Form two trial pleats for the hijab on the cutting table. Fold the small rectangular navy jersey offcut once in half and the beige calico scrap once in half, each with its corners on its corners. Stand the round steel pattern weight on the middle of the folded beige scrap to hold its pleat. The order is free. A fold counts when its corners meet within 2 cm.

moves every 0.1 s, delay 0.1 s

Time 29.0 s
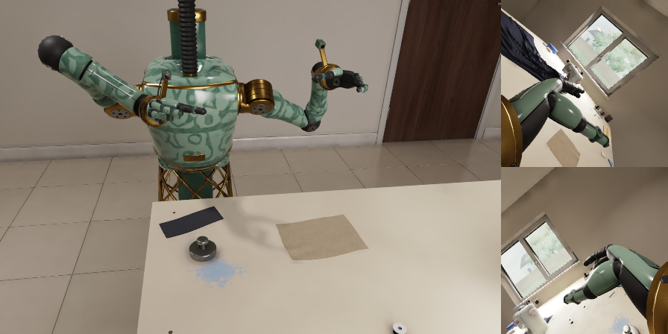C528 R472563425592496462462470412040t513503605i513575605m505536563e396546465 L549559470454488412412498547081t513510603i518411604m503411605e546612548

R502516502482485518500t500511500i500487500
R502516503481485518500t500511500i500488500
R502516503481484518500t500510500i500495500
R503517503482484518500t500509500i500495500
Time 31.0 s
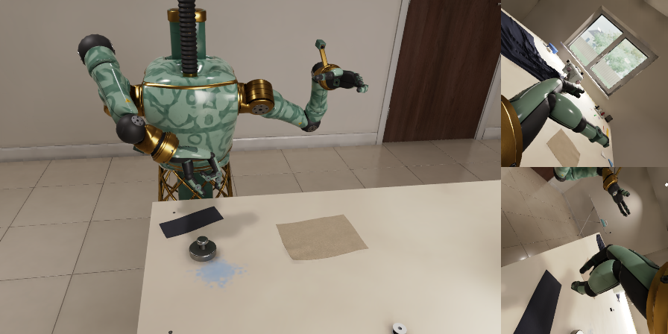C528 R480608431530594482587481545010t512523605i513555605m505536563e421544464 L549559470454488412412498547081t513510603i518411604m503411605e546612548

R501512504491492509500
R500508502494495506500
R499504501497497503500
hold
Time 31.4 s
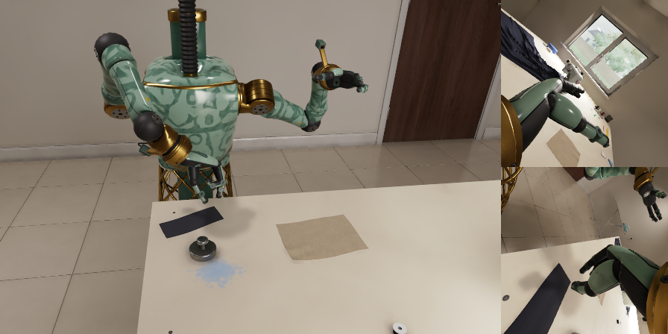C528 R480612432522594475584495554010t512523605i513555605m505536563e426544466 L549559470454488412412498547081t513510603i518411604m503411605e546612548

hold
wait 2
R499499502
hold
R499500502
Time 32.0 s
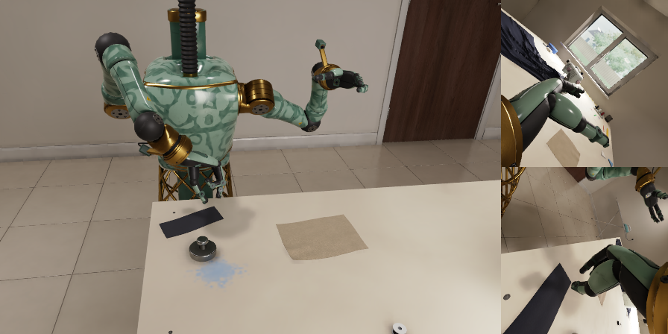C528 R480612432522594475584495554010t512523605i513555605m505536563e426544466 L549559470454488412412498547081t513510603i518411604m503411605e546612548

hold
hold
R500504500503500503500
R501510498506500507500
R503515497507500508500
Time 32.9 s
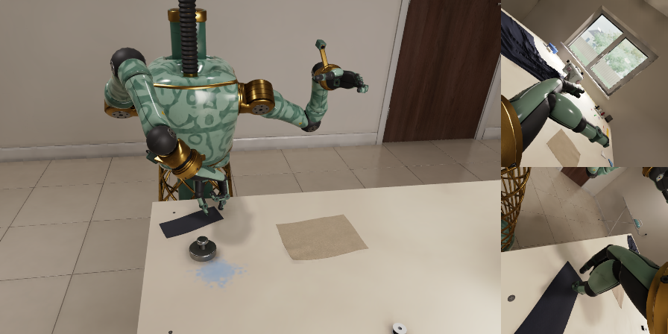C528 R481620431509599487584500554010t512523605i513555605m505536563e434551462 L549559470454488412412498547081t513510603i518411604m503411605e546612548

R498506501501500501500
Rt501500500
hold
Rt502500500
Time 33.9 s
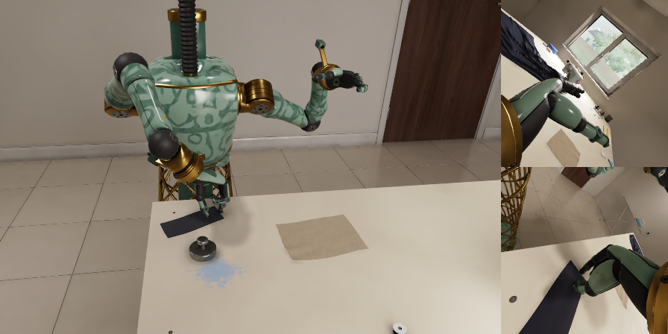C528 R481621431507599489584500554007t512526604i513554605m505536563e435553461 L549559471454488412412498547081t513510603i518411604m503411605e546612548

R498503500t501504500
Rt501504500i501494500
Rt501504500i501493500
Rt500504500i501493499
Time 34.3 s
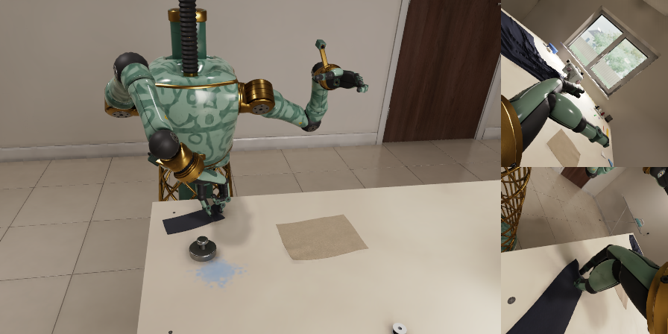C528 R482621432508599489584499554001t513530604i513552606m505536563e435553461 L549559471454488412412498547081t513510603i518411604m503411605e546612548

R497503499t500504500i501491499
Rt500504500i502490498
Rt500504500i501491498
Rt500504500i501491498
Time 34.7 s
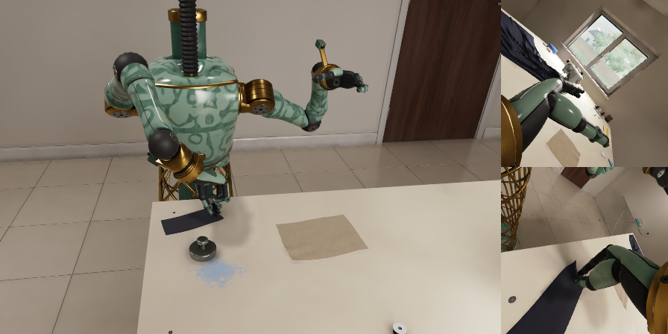C528 R481621431508599489584499554000t513534605i513547606m505536563e435553461 L549559470454488412412498547081t513510603i518411604m503411605e546612548

Rt500505500
Rt500506500
Rt501506499
Rt502513495i503487495m500500498
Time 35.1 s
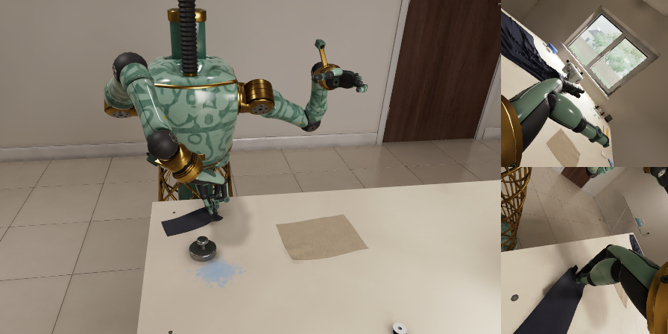C528 R481621431507599489584500554000t512536605i514544606m505536563e435553462 L549559470453488412412498547081t513510603i518411604m503411605e546612548

hold
R500502501t501504497i499494497m500500499
R499501501t501490500i494508500m500500501
Rt502482501i494517501
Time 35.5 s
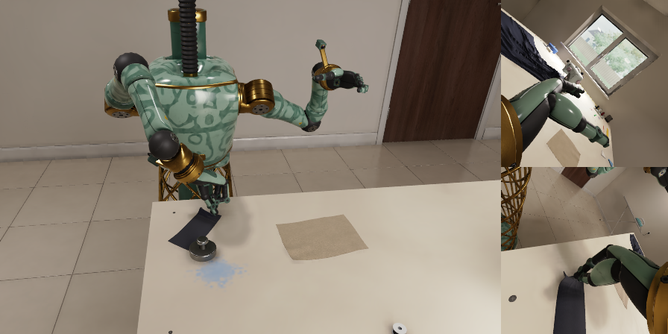C528 R481621431507599489584500554000t508539603i516540604m505536561e435553462 L549559470454488412412498547081t513510603i518411604m503411605e546612548

R498499501i496518501
R499498501
R499496501499500499500t502494500
R498490502498501498500t501498500i500500501
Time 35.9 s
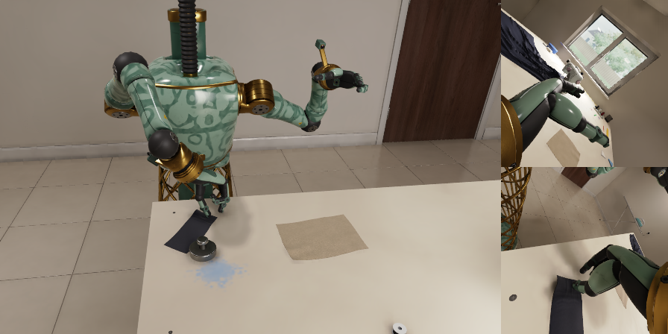C528 R481620431508599488584500554011t512523604i513557605m505536562e435552462 L549559470454488412412498547081t513510603i518411604m503411605e546612548

R498482502496501496500
R498476503494502494500
R497477503493503492500
R497484502494502493500
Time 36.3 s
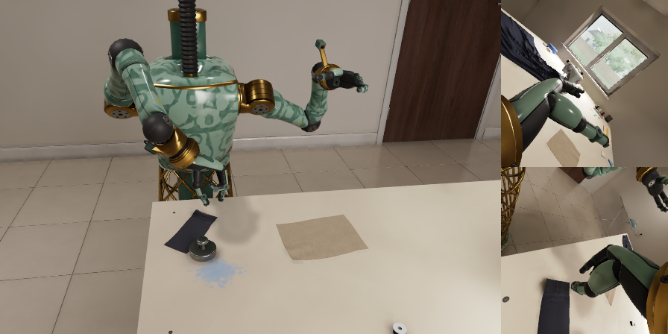C528 R481611432516597480586497552011t513522604i513556606m505536562e430544467 L549559471454488412412498547081t513510603i518411604m503411605e546612548

R498491502495501494500
R499497502497501496500
R499500501498501498500
R499500501
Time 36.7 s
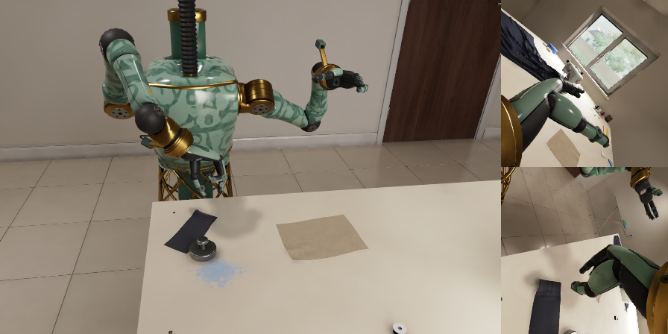C528 R481609432521594474586495550011t513522604i513556606m505536562e427542468 L549559470454488412412498547081t513510603i518411604m503411605e546612548

hold
hold
R496503499500494501500
R494506497501489503500
R494507496502486504500
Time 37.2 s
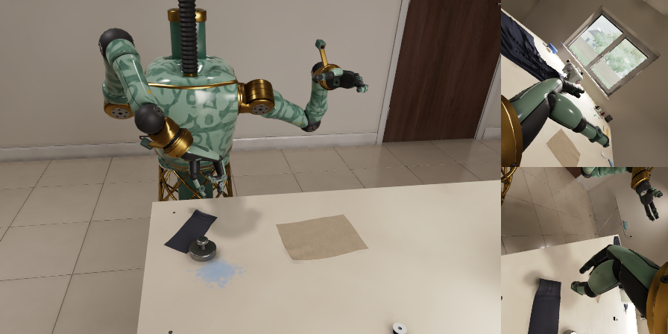C528 R480609431521595475583496556011t513522604i513556606m505536562e428544466 L549559471454488412412498547081t513510603i518411604m503411605e546612548

R493508496502485504500
R493510496501484504500
R493511496501484504500
R493513497502484504500
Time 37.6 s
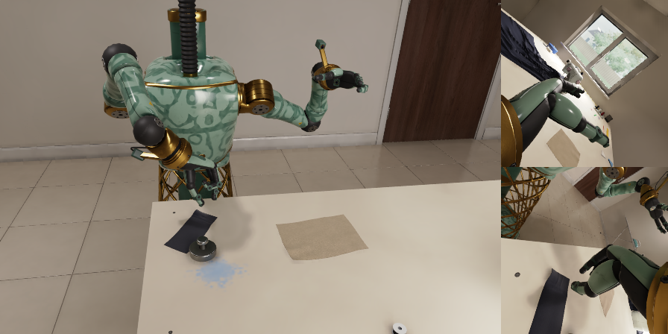C528 R478613429520596482570498571011t513522604i513556606m505536562e430550462 L549559470454488412412498547081t513510603i518411604m503411605e546612548

R494515497502485504500
R496515497501488504500
R497514499500491503500
R498510501500495501500
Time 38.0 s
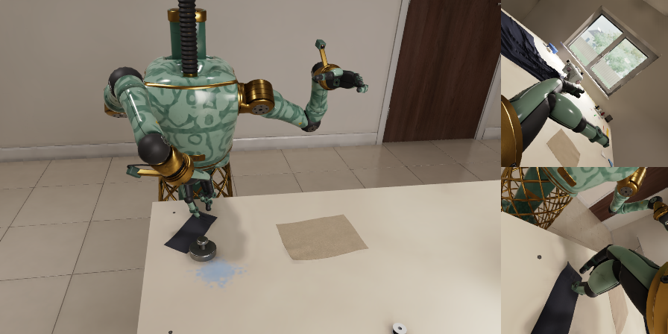C528 R476619428518598489552500585011t513522604i513556606m505536562e434560456 L549559470454488412412498547081t513510603i518411604m503411605e546612548

R498505502500498500500
R498505501
Rt500501500i500501500
hold
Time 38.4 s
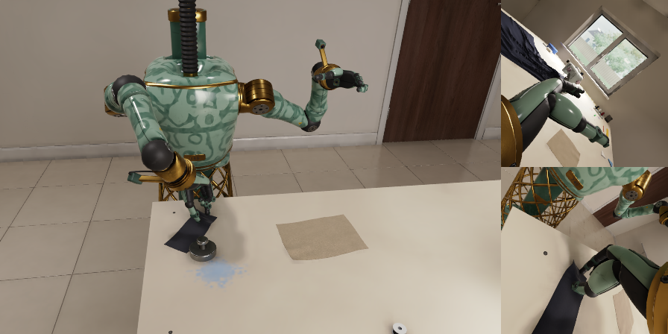C528 R475621428517598490548500588010t513522604i513555605m505536562e435563455 L549559471454488412412498547081t513510603i518411604m503411605e546612548

hold
Ri500501500
hold
R499504501t500504500i501496500
hold
R499503501t500504500
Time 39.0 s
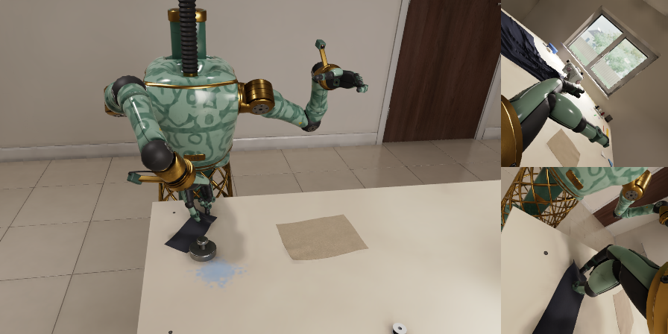C528 R475621428517598490548500588007t513525604i513554605m505536562e435564455 L549559471454488412412498547081t513510603i518411604m503411605e546612548

Rt500504500i501495500
R498503500t500504500i501494500
hold
Rt500504500i501492499
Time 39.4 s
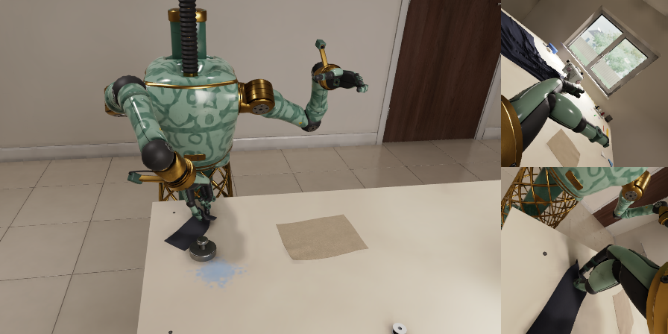C528 R475621428517598491548500588002t513529604i513553606m505536562e435564455 L549559471454488412412498547081t513510603i518411604m503411605e546612548

Rt500504500i501491499
R498503499t500504500
Rt500504500i501492499
Rt500504500i501492498
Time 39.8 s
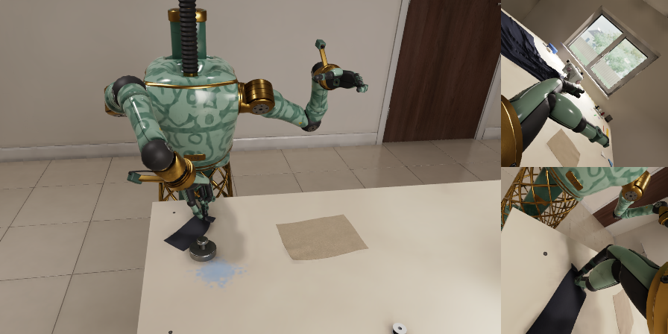C528 R475621428517598491548500588000t513534604i513547606m505536562e435564455 L549559471454488412412498547081t513510603i518411604m503411605e546612548

Rt500504500i501492498
Rt500505500i501494499
Rt500506499i501496499
Rt501507498i502490497
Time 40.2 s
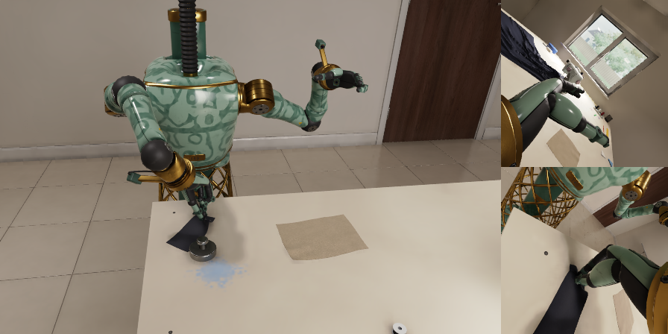C528 R475621428517598490548500588000t513535605i513547606m505536562e435564455 L549559470453488412412498547081t513510603i518411604m503411605e546612548

Rt501515494i503482493m500500498
Rt503522489i505474488m500500497
Rt503524489i505473487
R499503501m500500497
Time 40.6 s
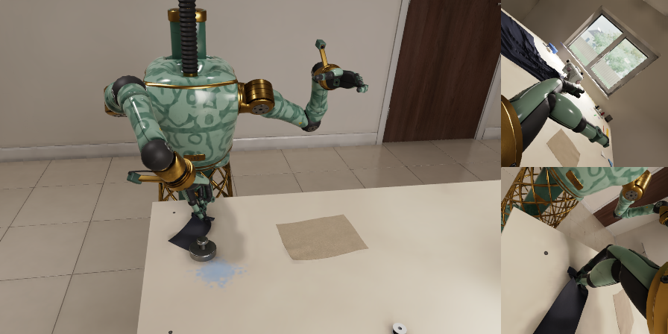C528 R475621428517598490548500588000t511535605i514543606m505536560e435564455 L549559470454488412412498547081t513510603i518411604m503411605e546612548

Rt504524489m500500497
Ri505477488
Rt507522491i504482490m500500497
Rt507515495i502491495
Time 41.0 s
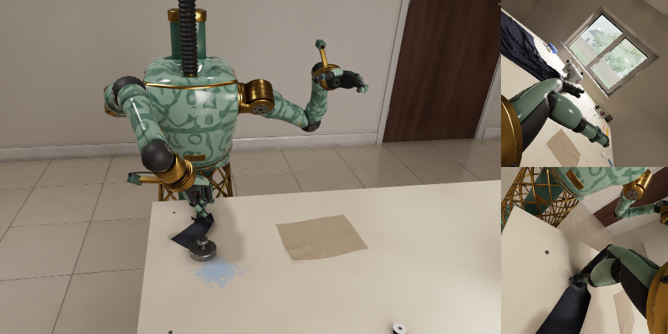C528 R475622427517598490548500588000t508544602i516531601m505537557e435564455 L549559470454488412412498547081t513510603i518411604m503411605e546612548

Rt506507499i500497499m500500498
Rm500500498
Rt507504499i500500499m500499499
R499500501t506493501i498510502m500498502
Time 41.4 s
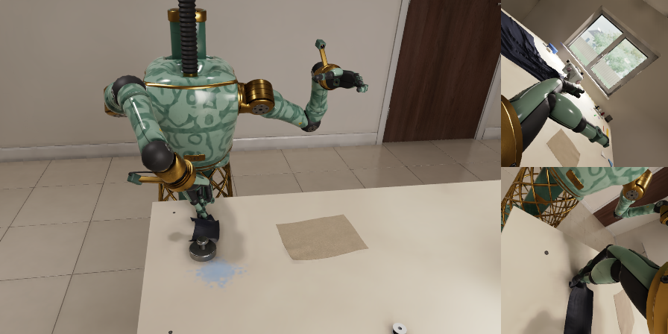C528 R475622428517598490548500588000t507542603i517534602m505538556e435563455 L549559471454488412412498547081t513510603i518411604m503411605e546612548

Rt505483501i497519503m500499503
R499499501t506482501i497521503m500501503
Rt507480502i497519504m500500504
R498498502t506485500
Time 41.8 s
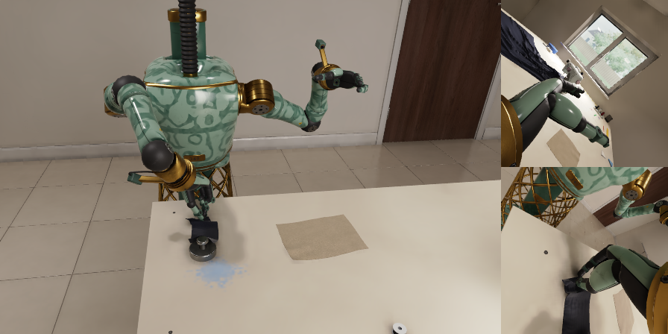C528 R475621428517598490548500588006t512527604i513553605m505538560e435563455 L549559470454488412412498547081t513510603i518411604m503411605e546612548

R498491502499499499500t503489500
R498481502497499498500t501496500
R498474503494500497500t499503501
R498472503492500496500t498505501
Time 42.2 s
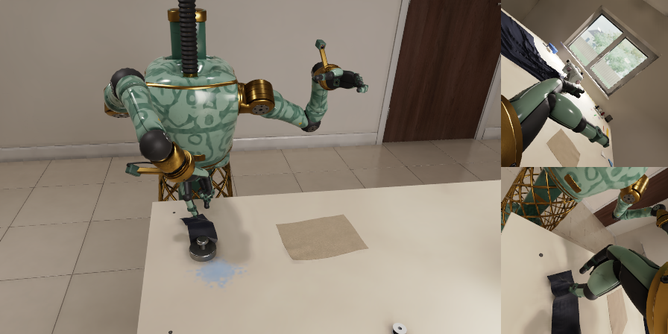C528 R475615428519597487547503588016t515517604i513555605m505537562e434560457 L549559470454488412412498547081t513510603i518411604m503411605e546612548

R498480503493499496500t498505500
R498492502495499497500
R499498501497500498500
R499500501
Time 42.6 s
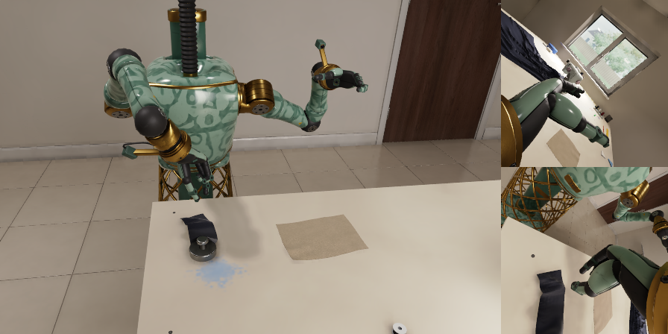C528 R475608428524594477547509588011t513523604i513555605m505537562e432550462 L549559470454488412412498547081t513510603i518411604m503411605e546612548

hold
hold
R495507498505502502500
R491514495509504503500
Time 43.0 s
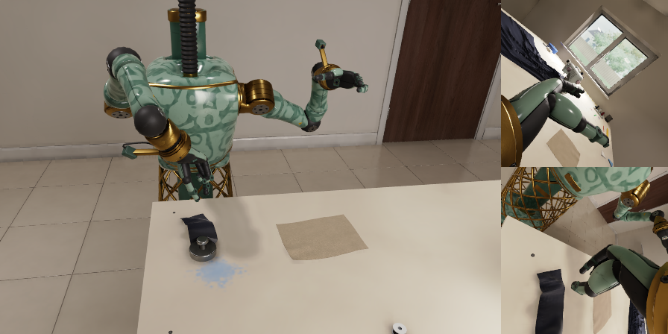C528 R474609428523595480548507587010t513523604i513555605m505537562e432552461 L549559471454488412412498547081t513510603i518411604m503411605e546612548

R490520493510505504500
R491522494510504504500
R494519497507503502500
R496515500503502501500
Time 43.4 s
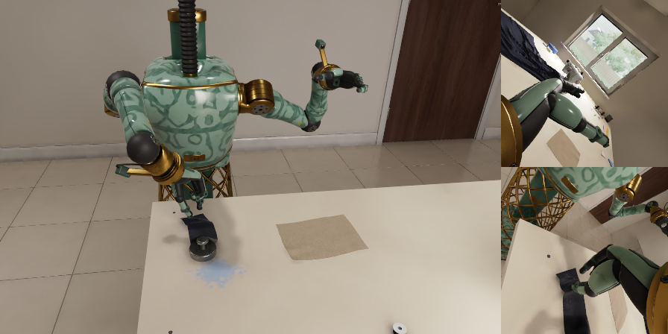C528 R471617425517598492553498585010t513523604i513555605m505537562e432561455 L549559470454488412412498547081t513510603i518411604m503411605e546612548

R497510501
R498505501
R499502501
hold
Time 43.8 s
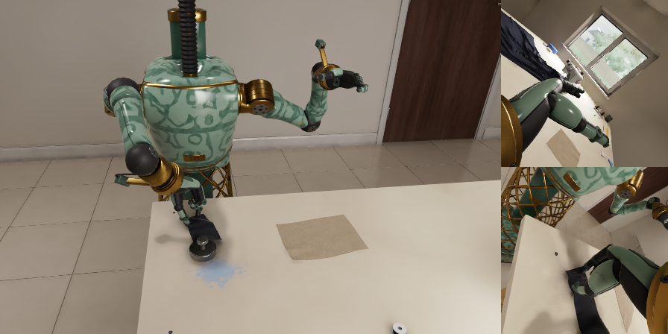C528 R470621425517598493554497584010t512523604i513555605m505537562e432564454 L549559471454488412412498547081t513510603i518411604m503411605e546612548

hold
R499501502
R498501506500502500500
R498501510500504500500
R497500514500506500500
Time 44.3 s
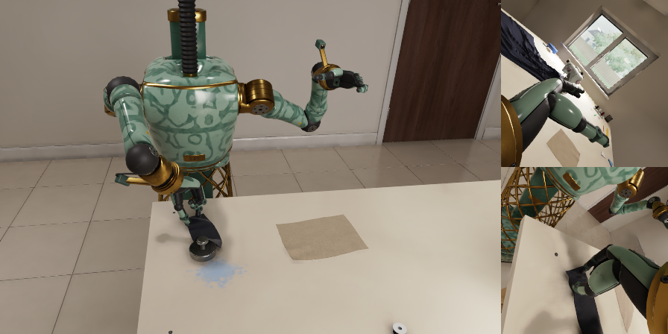C528 R470621426516598493555497583010t512523604i513555605m505537562e432562454 L549559470454488412412498547081t513510603i518411604m503411605e546612548

R497500517500507500500t502500501
R499500517500509500500
R501501515501511500500
R503501512501514499500
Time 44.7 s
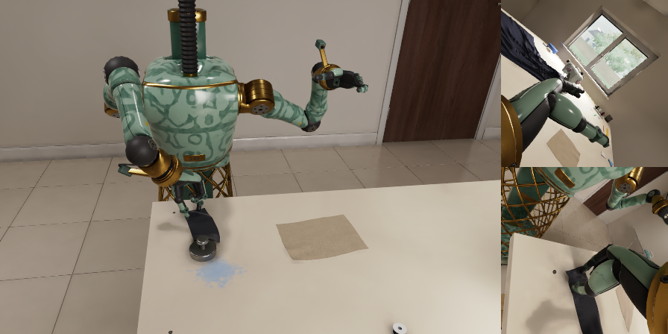C528 R470621433515598490566497575011t512523605i513555605m505537562e431551461 L549559470454488412412498547081t513510603i518411604m503411605e546612548

R506501509500517499500t502501500
R507501506500518500500
R508501504501518500500
R508501503501518500500
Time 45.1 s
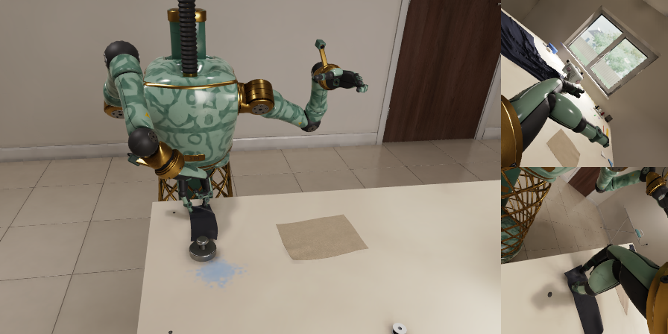C528 R472621436513598487581497559011t512522605i513555605m505537562e431547464 L549559470454488412412498547081t513510603i518411604m503411605e546612548

R508501502500519500500t502501499
R508501500500519499500
R507501500500518499500t502501499
R507501499500518500500
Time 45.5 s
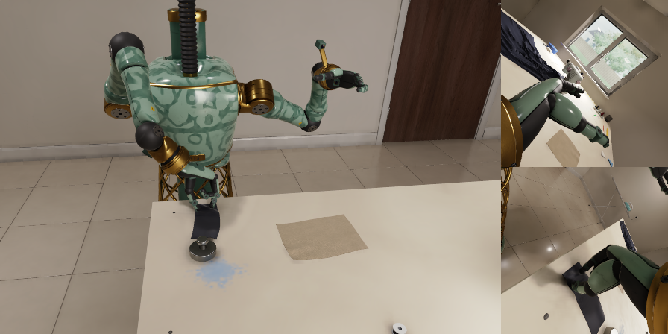C528 R476621436508598484594497533010t513523604i513555605m505537562e432543469 L549559470454488412412498547081t513510603i518411604m503411605e546612548

R507501498500518500500
R507501498500518499500
R506501497500518499500
R506500496500518499500
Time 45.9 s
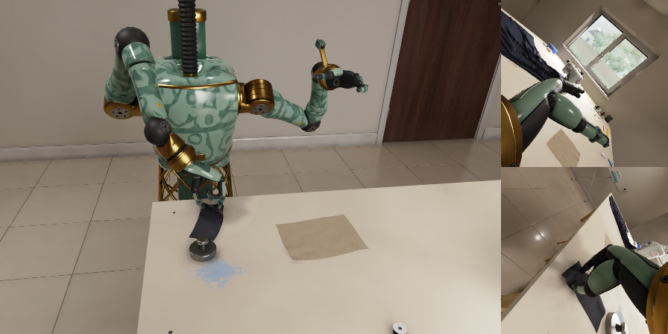C528 R479621435503598483600497502010t514523604i513555605m505537562e435541473 L549559471454488412412498547081t513510603i518411604m503411605e546612548

R506501496500519499500t500500501
R506501497500519500500e504500504
R505501497500517500500
R505501496499514499500
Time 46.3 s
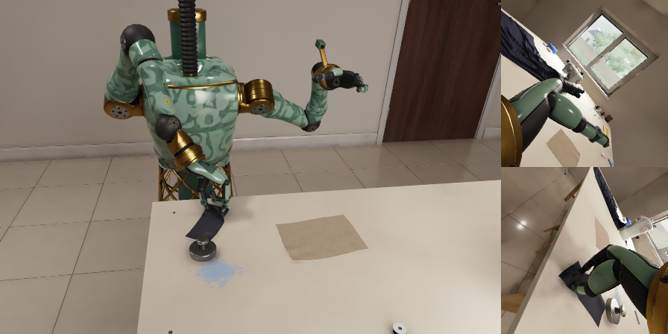C528 R482621434498598483597498477011t513522605i513555605m505537562e437541476 L549559471454488412412498547081t513510603i518411604m503411605e546612548

R504501497499510499500t501502500e502501500
R502501498500505499500
Rt502503500
hold
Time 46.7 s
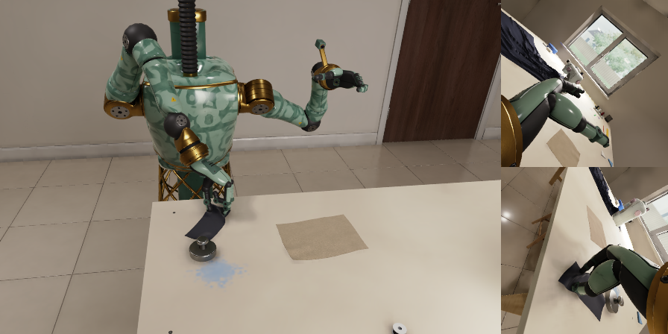C528 R483621433496598483592497461012t512522605i513555605m505537562e437541477 L549559471454488412412498547081t513510603i518411604m503411605e546612548

hold
R502501500501500499500t502503499
R505500500504501498500e501503497
R508500501506502496500
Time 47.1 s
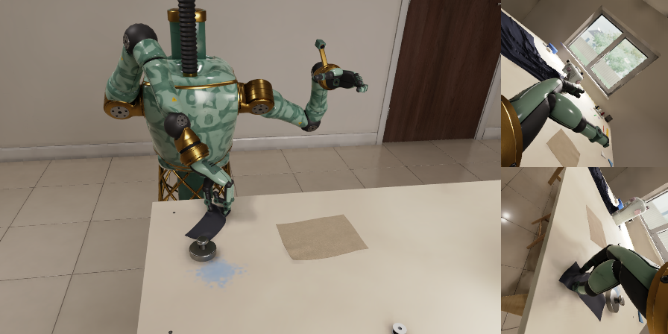C528 R484621433496599486592498460009t512524604i513555605m505537562e438541476 L549559470454488412412498547081t513510603i518411604m503411605e546612548

R506500501505502496500t502501500e499503495
R504499502505502497500e499503494
R508500503509504495500t502500500
R513501504511506493500t501499500e505507493
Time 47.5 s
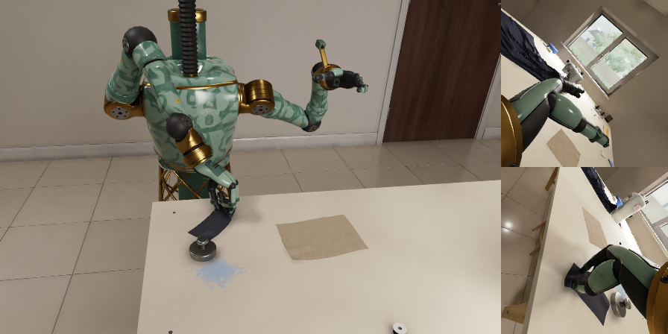C528 R487621434502600497589497455008t514525604i513555605m505537562e439542475 L549559470454488412412498547081t513510603i518411604m503411605e546612548

R515501504511507493500t499498500e502508490
R499500501500500500500e502501500
Rt499498501
hold
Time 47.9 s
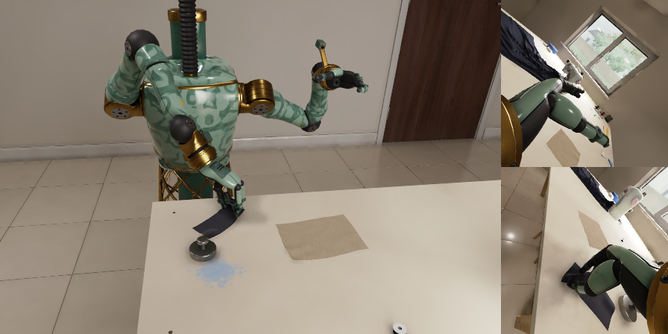C528 R489621434504600501588497453009t513524604i513555605m505537562e439543474 L549559470454488412412498547081t513510603i518411604m503411605e546612548

hold
hold
R499499500499499500500t499498500
R498492500498494499500
R498484501497489499500e492496500
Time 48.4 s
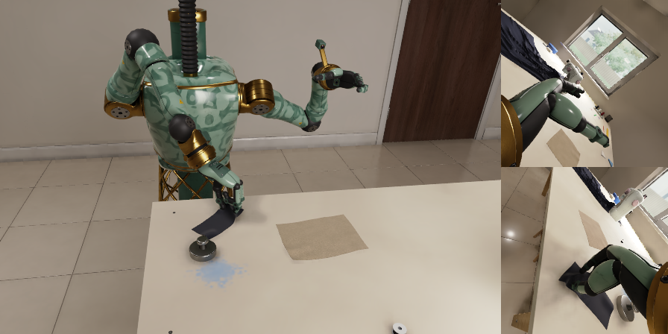C528 R489619434505600500590496456011t513522605i513555605m505537562e438542474 L549559470454488412412498547081t513510603i518411604m503411605e546612548

R498481501495483500500t500501500e487496496
R498482501493477499500t500501500
R498486502493475499500
R498490503493475499500
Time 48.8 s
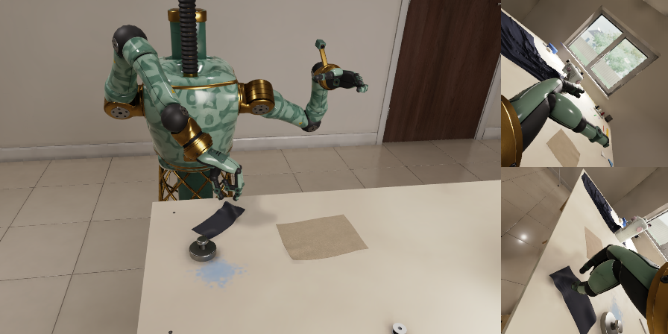C528 R489612434507599492599492487010t513523605i513555605m505537562e432541472 L549559470454488412412498547081t513510603i518411604m503411605e546612548

R499493503493475499500
R499495503493475499500
R499496503493475499500
R499497503493475500500
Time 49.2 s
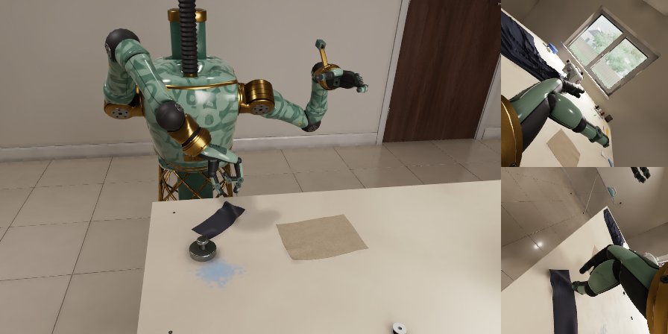C528 R489609435513598485596492527010t513523605i513555605m505537562e430543468 L549559470454488412412498547081t513510603i518411604m503411605e546612548

R499497503493475500500
R499498503493475499500
R500500503493475499500
R500500503493476499500
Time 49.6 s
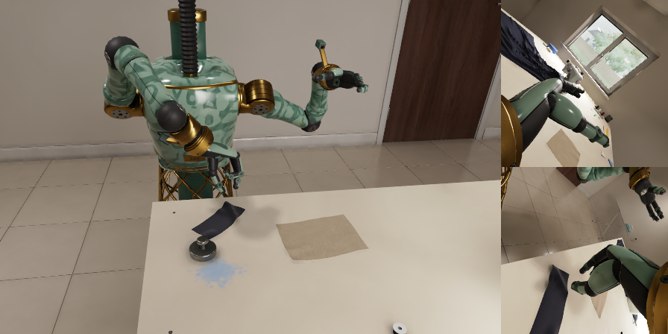C528 R489608436520596481578496563010t513523605i513555605m505537562e431547465 L549559470454488412412498547081t513510603i518411604m503411605e546612548

R500500503494478499500
R499500503495482499500
R499501502496487500500
R499501501497492500500
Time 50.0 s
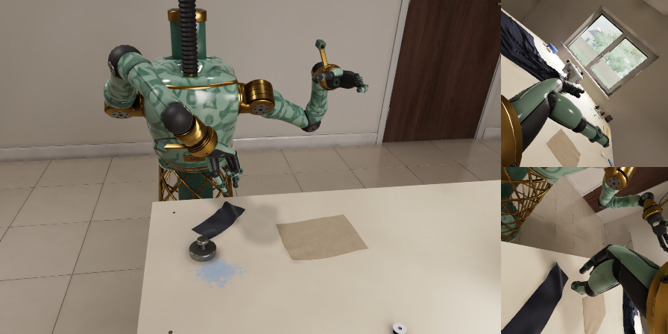C528 R490608436526594480557502582010t513523605i513555605m505537562e433550463 L549559470454488412412498547081t513510603i518411604m503411605e546612548

R499500501499496500500
hold
hold
R499506501503505502500t500501500i500499500
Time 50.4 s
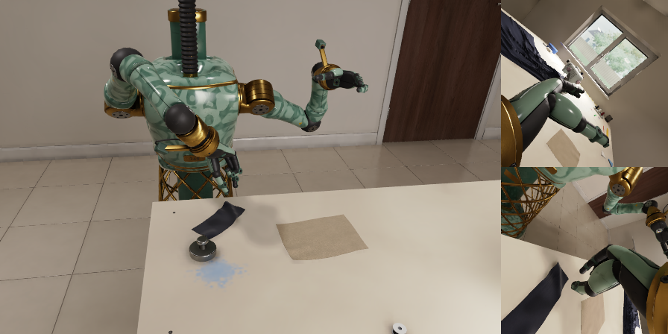C528 R490608436527594480554502584010t513523605i513555605m505537562e433551463 L549559470454488412412498547081t513510603i518411604m503411605e546612548

R500512500506510505500
R500517499507513506500
R500522500508514506500
R499521500506511505500
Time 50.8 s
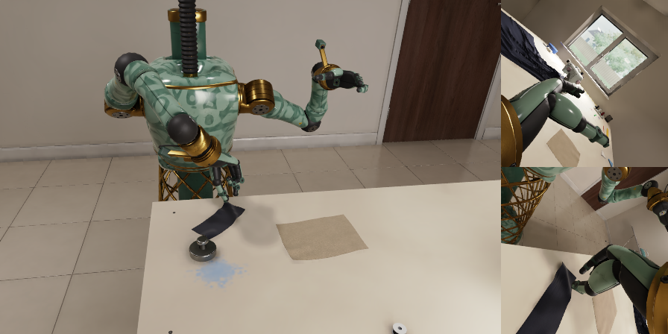C528 R490615436517597485566499575009t513524605i513554605m505537562e436553462 L549559470454488412412498547081t513510603i518411604m503411605e546612548

R499517500504506503500
R499512501502503502500
R499507501
hold
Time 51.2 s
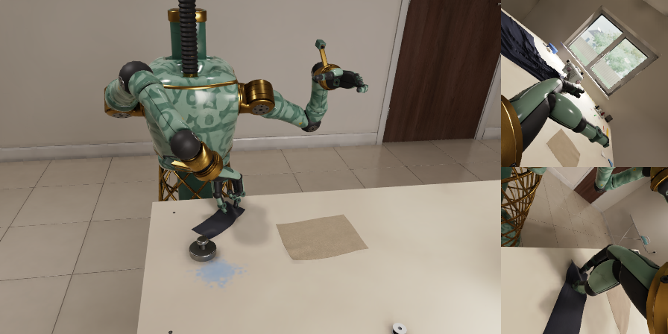C528 R490621436511599489573499568009t512524605i513554605m505537562e438557460 L549559470454488412412498547081t513510603i518411604m503411605e546612548

hold
Rt501500500
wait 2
Rt500505500i500495500
hold
